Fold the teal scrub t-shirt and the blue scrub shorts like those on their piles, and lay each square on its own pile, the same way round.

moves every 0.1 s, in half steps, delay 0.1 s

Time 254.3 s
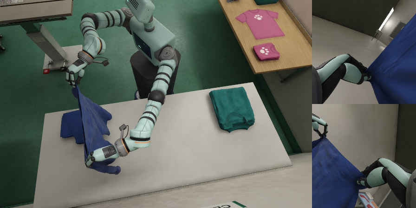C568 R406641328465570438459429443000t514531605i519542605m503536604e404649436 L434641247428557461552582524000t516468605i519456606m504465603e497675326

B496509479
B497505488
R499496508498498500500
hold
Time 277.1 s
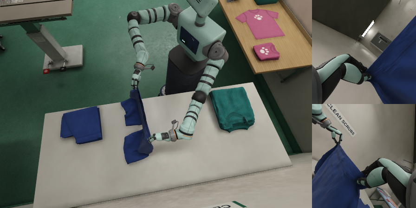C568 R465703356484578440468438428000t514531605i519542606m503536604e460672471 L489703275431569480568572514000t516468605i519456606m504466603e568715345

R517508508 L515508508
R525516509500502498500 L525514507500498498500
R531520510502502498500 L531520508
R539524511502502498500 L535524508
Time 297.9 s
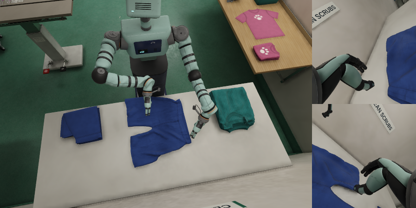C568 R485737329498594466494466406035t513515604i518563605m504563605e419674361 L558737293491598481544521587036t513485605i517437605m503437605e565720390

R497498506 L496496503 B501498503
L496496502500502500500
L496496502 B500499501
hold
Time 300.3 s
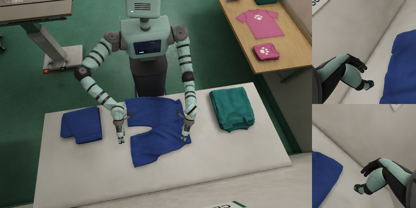C568 R441740281501597475502475403034t513516604i518563605m504563605e392678366 L540740288498599485515515598034t512484604i517438605m503438605e553722387

R468498466 L488498501
R477496475500498500500 L490498501500496500500
R487496488
hold
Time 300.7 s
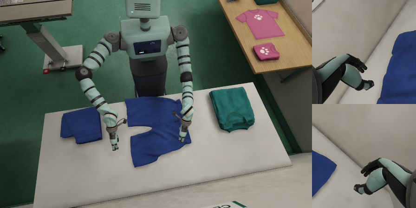C568 R435740273501597476503476403034t513516604i518563605m504563605e394678365 L537740288498599486511514598034t512484604i517438605m503438605e551721386

hold
hold
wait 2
R506498503 L503498504
hold
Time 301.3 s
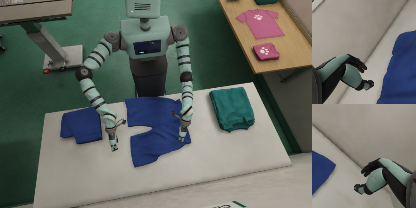C568 R434740273501597476504476403034t513516604i518563605m504563605e394678365 L537740288498599486511514598034t512484604i517438605m503438605e551721386

R504496502
hold
hold
B500499501
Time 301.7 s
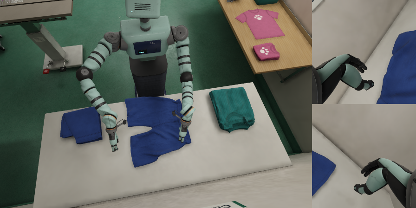C568 R435740273501597476504476403034t513516604i518563605m504563605e394678365 L537740288498599486511514598034t512484604i517438605m503438605e551722387

B504494511
B510484528
B517475544
B521470554
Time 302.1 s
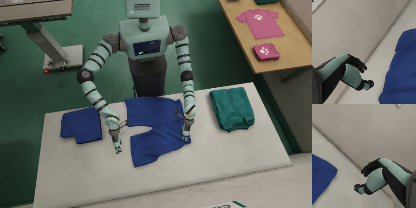C568 R445739266503597475511475404034t513516604i518563605m504563605e397679353 L546740289499599485503515599034t512484604i517438605m503438605e551721387

B521469555
B518472548
B513481535
B506492516
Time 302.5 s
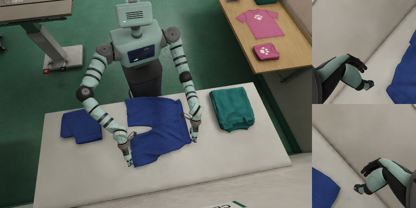C568 R462742251507597477525476406034t513516604i518563605m504563605e402678333 L558741288502599486489514598034t512484604i517438605m503438605e550722389

hold
hold
hold
hold
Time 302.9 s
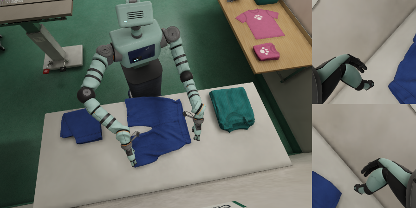C568 R464739252507597476526475407034t513516604i518563605m504563605e402678332 L560740290501599485488515598034t512484604i517438605m503438605e551722389

R497504496
hold
hold
hold
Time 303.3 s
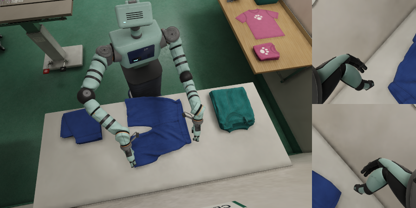C568 R463741251507597477525476406034t513516604i518563605m504563605e403679332 L559741289502599486488514598034t512484604i517438605m503438605e550721389

hold
hold
R500508502e498528496 L500508502e498506496
R500524502e491560493 L500524502e499526494
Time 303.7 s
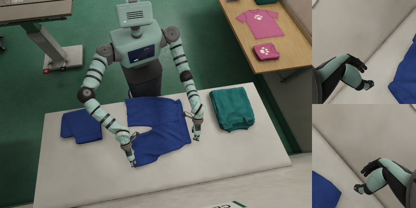C568 R464740252507597476526475406034t513516604i518563605m504563605e403679332 L560740289502599486488514598034t512484604i517438605m503438605e550722389

R500540502e487580490 L500538502e499544492
R500548500500500500500e487588490 L502548500502500500500e501552492
R502548500e489586491 L502550502e503556492
R502540502500500500500e491574491 L500540502e503556492
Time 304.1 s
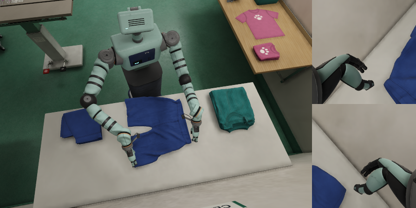C568 R464751251506597477526476406034t513516604i518563605m504563605e399694330 L560751289501599487488513598034t512484604i517438605m503438605e550731388

R502536504e491568491 L500536504e501556492
R500536504e493568491 L500538504e501556490
R500534504e493568491 L500536504e503554490
R502530504e493566491 L500530504e503552490
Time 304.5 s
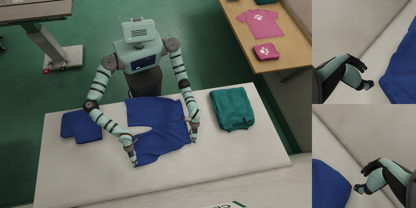C568 R464762251506597477525476406034t513516604i518563605m504563605e396714328 L559762289501599487488513598034t512484604i517438605m503438605e551748386

R500530504e493570491 L502528504e503552488
R500522504e493570491 L502522504498500500500e502552486
R500506504498500500500e495560493 Le502540486
R500494504e500536498 L498494504
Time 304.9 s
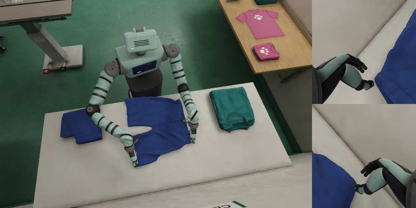C568 R463767251506597477525476406034t513516604i518563605m504563605e393728327 L560767289502599486488514598034t512484604i517438605m503438605e551760384

hold
L499494506
R502500504
hold
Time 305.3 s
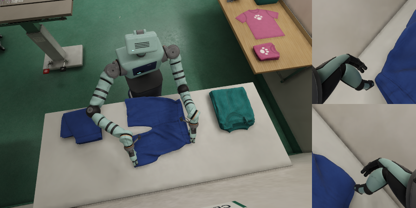C568 R463766252507597476526475406034t513516604i518563605m504563605e393729327 L559766290502599486488514598034t512484604i517438605m503438605e551759384

R503502494502500500500 L500502496
R502504484506500501500 L501504492504498500500
R503508474512502503500 L501508488508498501500e512474485
R504512466517502506500 L502514484510496501500e514464484
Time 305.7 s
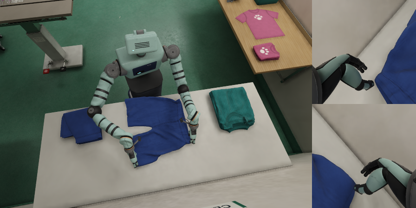C568 R464768249506598480525479406034t513516604i518563605m504563605e395729326 L559767288502599488487512598034t512484604i517438605m503438605e551758383

R504518464521502507500 L504518482512496501500e503462478
R504522468521502507500 L502524482514496504500
R503528478520502504500 L501530488514496504500
R501528492514502504500 L500528496508496501500
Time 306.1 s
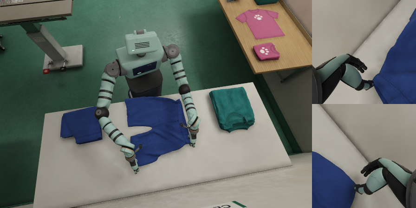C568 R465774241501600498524498403034t513516604i518563605m504563605e411728323 L560774283499600500484500599034t512484604i517438605m503438605e552749378

R500526502508502503500 L500526502504498500500
R500522504 L500522504
R500514504 L499516506
R500506504
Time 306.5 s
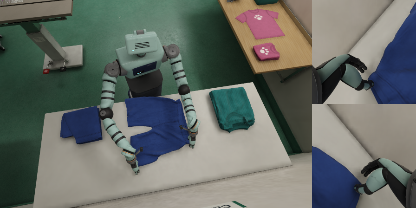C568 R464779241500600502524502403034t513516604i518563605m504563605e414730323 L560779283499600502483498599034t512484604i517438605m503438605e551749377

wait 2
R500496504
L500498504
R500500504 L500502502
R500504504 L500506504
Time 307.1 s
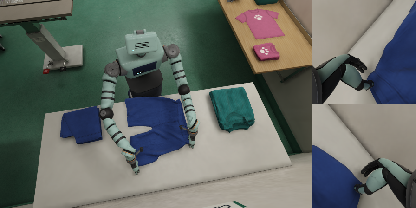C568 R464780241500600502524502403034t513516604i518563605m504563605e415731323 L560780283499600502483498599034t512484604i517438605m503438605e551750378

R500508504 L500508504
R502510504 L500510504
R502512504 L500512504
R500512504 L502512504
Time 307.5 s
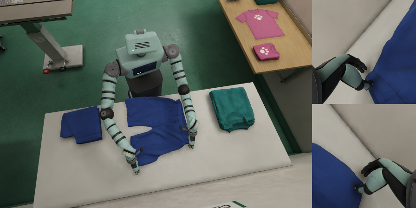C568 R464782241500600502524502403034t513516604i518563605m504563605e415732323 L560782283499600502483498598034t512484604i517438605m503438605e551751378

R500510504 L502510504
R500508504 L500508504
R499506506 L500506504
R500508504 L500506502
